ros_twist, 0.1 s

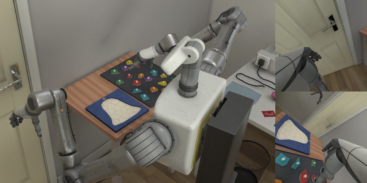R 514 -488 150, 36 -9 -93, 65 74 18, 73, tips 9 -10 133, 17 110 135, 7 47 80, -11 43 71. L 635 225 225, 0 0 -100, -100 0 0, 104, tips 9 10 133, 25 -112 135, 6 -113 135, -11 -113 131. Base. Camera -297 971 1341, 38 -68 -63, -86 -51 3

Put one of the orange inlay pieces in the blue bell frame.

right_twist: {linear: {x: -0.148, y: -0.076, z: -0.108}, angular: {x: 0.36, y: 0.72, z: -0.87}}
right_gripper: {position: 0.073}
right_thumb: {thumb_x: 0.000, thumb_y: 0.000, thumb_z: 0.000}
right_index: {index_x: 0.000, index_y: 0.000, index_z: 0.000}
right_middle: {middle_x: 0.000, middle_y: 0.000, middle_z: 0.000}
right_ring: {ring_x: 0.000, ring_y: 0.000, ring_z: 0.000}
left_twist: {linear: {x: 0.000, y: 0.000, z: 0.000}, angular: {x: 0.00, y: 0.00, z: 0.00}}
left_gripper: {position: 0.104}
left_thumb: {thumb_x: 0.000, thumb_y: 0.000, thumb_z: 0.000}
left_index: {index_x: 0.000, index_y: 0.000, index_z: 0.000}
left_middle: {middle_x: 0.000, middle_y: 0.000, middle_z: 0.000}
left_ring: {ring_x: 0.000, ring_y: 0.000, ring_z: 0.000}
cmd_vel: {linear: {x: 0.000, y: 0.000}, angular: {z: 0.00}}
